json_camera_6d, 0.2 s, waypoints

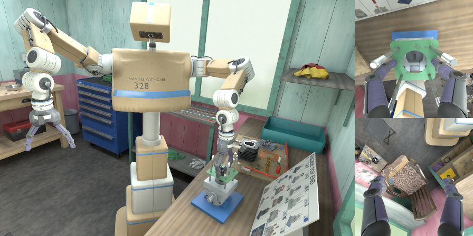R -464 103 747, -6 93 36, 97 -3 24, 126, tips 0 -74 146, 0 74 147. L 198 218 864, 2 95 32, -65 25 -72, 78, tips 0 48 146, 0 -47 147. Base. Camera 1519, 6 -93 -36
{"right": {"position": [-0.464, 0.103, 0.747], "rotation": [-0.236, -0.365, 0.901, 0.970, -0.035, 0.240], "gripper": 0.126, "thumb": [0.000, -0.074, 0.146], "index": [0.000, 0.074, 0.147]}, "left": {"position": [0.198, 0.218, 0.864], "rotation": [0.762, 0.193, -0.618, -0.648, 0.252, -0.719], "gripper": 0.078, "thumb": [0.000, 0.048, 0.146], "index": [0.000, -0.047, 0.147]}, "base": [0.000, 0.000, 0.000]}

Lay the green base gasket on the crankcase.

{"right": {"position": [-0.464, 0.103, 0.747], "rotation": [-0.236, -0.365, 0.901, 0.970, -0.034, 0.240], "gripper": 0.126, "thumb": [0.000, -0.074, 0.146], "index": [0.000, 0.074, 0.147]}, "left": {"position": [0.196, 0.243, 0.874], "rotation": [0.761, 0.191, -0.620, -0.648, 0.250, -0.720], "gripper": 0.063, "thumb": [0.000, 0.031, 0.145], "index": [0.000, -0.024, 0.145]}, "base": [0.000, 0.000, 0.000]}
